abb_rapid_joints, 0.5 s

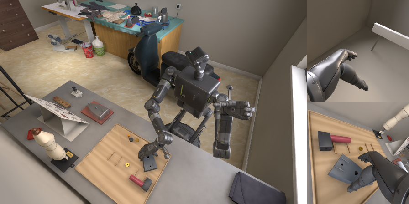R joints 73 -9 -67 60 20 -101 87, 589 63 58, 0 0 -100, 84 -54 0, 96, tips 15 -11 123, 21 104 125, 4 105 125, -13 106 121, -28 104 102. L joints 70 31 -1 131 -3 -64 90, 412 312 663, 84 -32 44, 0 -81 -58, 96, tips 15 12 123, 21 -106 124, 4 -106 125, -13 -107 122, -28 -104 102. Torso joints 244. Base. Camera 896 348 1088, -51 -44 -74, -68 73 3
T_ROB_R: MoveAbsJ [73.4,-9.4,-67.2,59.8,20.3,-100.8,87.3], vmax, fine, tool0;
T_ROB_R: g_MoveTo 96.0;
T_ROB_R: Set_thumb [15.0,-11.2,123.3];
T_ROB_R: Set_index [21.1,103.8,124.9];
T_ROB_R: Set_middle [3.7,105.1,125.4];
T_ROB_R: Set_ring [-12.6,106.1,121.4];
T_ROB_R: Set_little [-28.0,104.1,102.4];
T_ROB_L: MoveAbsJ [70.4,31.1,-0.6,131.4,-2.8,-64.5,90.4], vmax, fine, tool0;
T_ROB_L: g_MoveTo 96.0;
T_ROB_L: Set_thumb [15.0,12.0,123.1];
T_ROB_L: Set_index [21.1,-105.7,124.2];
T_ROB_L: Set_middle [4.0,-106.2,125.3];
T_ROB_L: Set_ring [-12.6,-106.9,121.5];
T_ROB_L: Set_little [-28.1,-104.4,102.2];
Set_torso [244.3];
Set_base [0.0,0.0,0.0];

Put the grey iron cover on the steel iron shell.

T_ROB_R: MoveAbsJ [73.6,-8.2,-72.1,59.0,23.9,-97.7,90.3], vmax, fine, tool0;
T_ROB_R: Set_thumb [15.0,-11.6,123.5];
T_ROB_R: Set_index [21.1,104.6,124.5];
T_ROB_R: Set_middle [3.7,105.3,125.4];
T_ROB_R: Set_ring [-12.7,105.5,121.3];
T_ROB_R: Set_little [-27.9,103.8,102.0];
